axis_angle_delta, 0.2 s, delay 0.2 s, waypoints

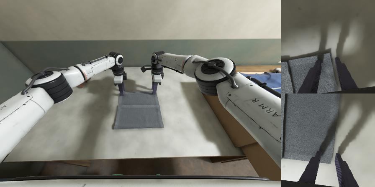R 625 -98 823, 0 0 -100, 100 2 0, 37. L 612 131 824, -1 0 -100, 100 2 -1, 37. Base. Head 0 49. Camera 148 0 1333, 66 0 -75, 0 -100 0

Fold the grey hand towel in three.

right position: 0.0 0.0 -0.2; rotation: 0.31 0.94 0.16 0.6
left position: -0.1 0.0 -0.2; rotation: -0.95 -0.24 -0.18 0.3
base: 0.0 0.0 0.0
